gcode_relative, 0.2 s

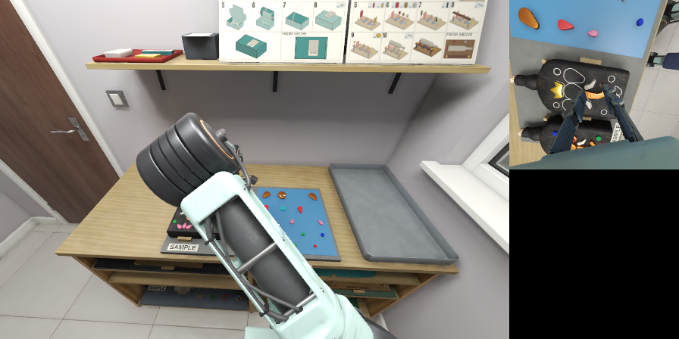R 482 248 112, 0 0 -100, -91 -41 0, 38. Base. Camera 6 140 733, 77 4 -64, 5 -100 0

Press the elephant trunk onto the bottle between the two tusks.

G91 G1 X16.6 Y-19.7 Z8.3 A0.0 B0.1 C3.9 S38.4
